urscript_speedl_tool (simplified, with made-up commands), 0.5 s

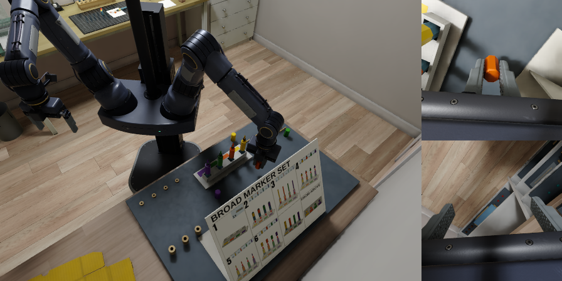R -517 649 564, 0 100 0, 100 0 -9, 110. L 199 805 525, 0 100 0, 88 0 -48, 20. Base. Camera 1726, 1 78 62, 100 -2 0

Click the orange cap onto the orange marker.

right: speedl(in_tool([0.000, 0.000, 0.000, 0.00, 0.00, 0.00]), a=5)
right: rq_move(0)
left: speedl(in_tool([-0.019, -0.134, -0.192, -0.01, 0.01, -0.38]), a=5)
left: rq_move(255)
set_base([0.000, 0.000, 0.000])
